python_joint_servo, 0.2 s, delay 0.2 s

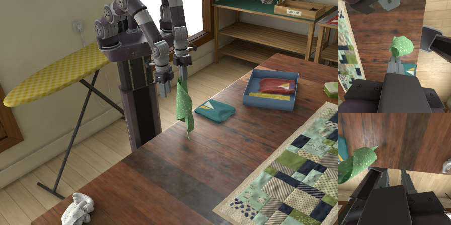R joints -14 49 -2 94 0 39 -24, 512 -80 392, 2 0 -100, 61 -79 1, 34. L joints -19 21 32 92 0 28 -65, 456 51 405, 12 -4 -99, -99 -11 -11, 2. Torso joints 991. Base. Camera 1784 -619 1214, -76 33 -56, 45 89 -9
right.servo_j([-0.238, 0.852, -0.042, 1.638, -0.001, 0.675, -0.415])
right.gripper.move(0.034)
left.servo_j([-0.334, 0.370, 0.556, 1.606, 0.007, 0.484, -1.132])
left.gripper.move(0.002)
torso.move(0.991)
base.move(0.000, 0.000, 0.000)

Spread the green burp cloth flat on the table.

right.servo_j([-0.223, 0.759, 0.016, 1.798, -0.010, 0.486, -0.422])
left.servo_j([-0.310, 0.422, 0.507, 1.540, 0.007, 0.617, -1.420])
left.gripper.move(0.000)
